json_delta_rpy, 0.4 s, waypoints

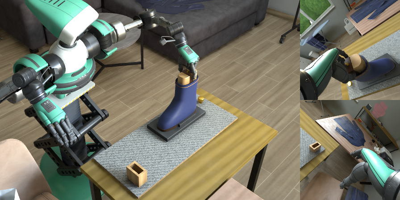R 443 -390 378, 0 0 -100, 100 0 0, 96, tips 15 -12 123, 21 106 124, 4 106 125, -13 107 122, -28 104 102. L 530 296 267, 0 -7 -100, -99 12 -1, 31, tips 13 -19 123, 14 -85 124, 6 -46 63, -10 -43 56, -22 -42 51. Camera 1219 -924 1239, -46 63 -63, 80 59 0

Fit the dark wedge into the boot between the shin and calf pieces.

{"right": {"position": {"x": 0.3, "y": -0.1, "z": -0.3}}, "left": {"position": {"x": 2.5, "y": 0.4, "z": 31.5}, "grip": 0.46, "thumb": {"thumb_x": 1.8, "thumb_y": 13.0, "thumb_z": 0.9}, "index": {"index_x": 0.2, "index_y": -1.5, "index_z": 1.0}, "middle": {"middle_x": 0.0, "middle_y": 2.0, "middle_z": 7.0}, "ring": {"ring_x": 0.0, "ring_y": 2.1, "ring_z": 7.7}, "little": {"little_x": 1.2, "little_y": 2.5, "little_z": 6.4}}}
